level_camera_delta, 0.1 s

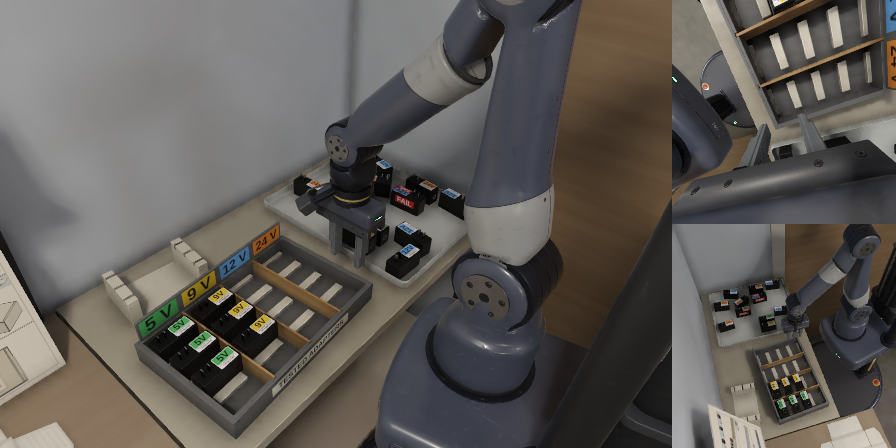R 39 580 659, 0 100 -1, -76 0 65, 42. Base. Camera 705, 2 62 79, 100 -3 0

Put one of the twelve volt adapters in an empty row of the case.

R548501536500502499500 B500500500
